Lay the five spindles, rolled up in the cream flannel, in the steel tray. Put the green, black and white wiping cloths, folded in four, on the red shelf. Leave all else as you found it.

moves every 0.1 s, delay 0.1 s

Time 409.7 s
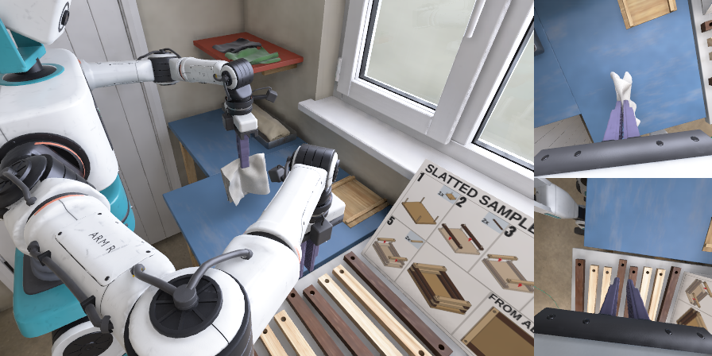C540 R519639340500600500585500553017e488561273 L483633426501600501538500408003e425580471

L493481513501510499500e492479512
Re500500500 L493481513501510499500e492482511
L494481513501510499500e492486510
Re500503500 L494482513501509500500e492485509
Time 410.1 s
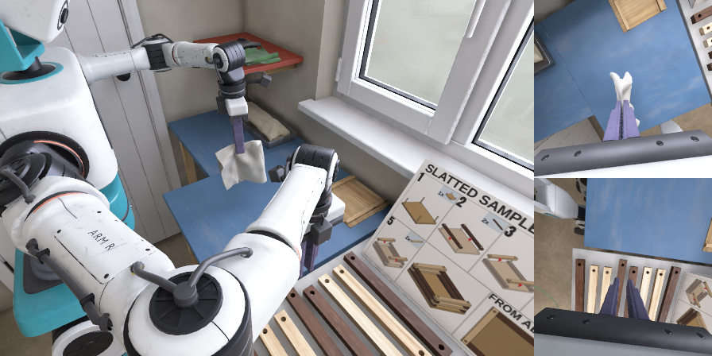C540 R519639340500600499585500553017e488561273 L480625431503600502524501403003e421572476

L495485509501507500500e494484506
L497491506500505500500e493488506
L499496503500503500500
L500498501
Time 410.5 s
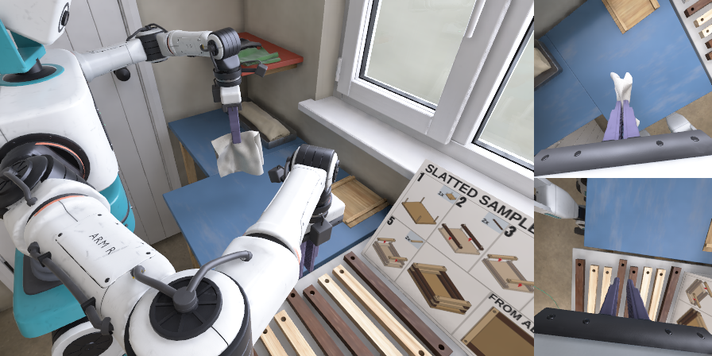C540 R519639340500600499585500553017e488562273 L478620435504600502514502401003e418566480

L500499500
hold
hold
hold
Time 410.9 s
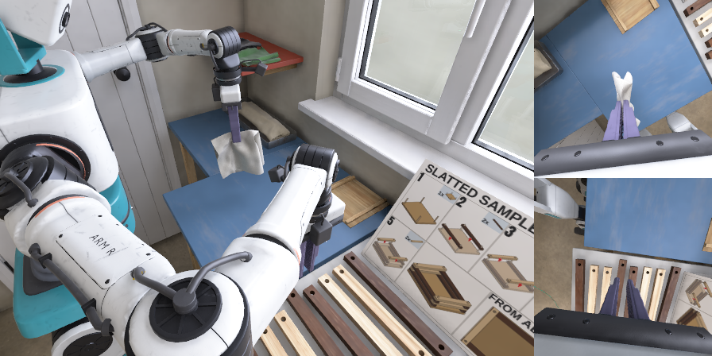C540 R519639340500600500585500553017e488562273 L478619435504600503514502401003e418565480

hold
hold
hold
hold
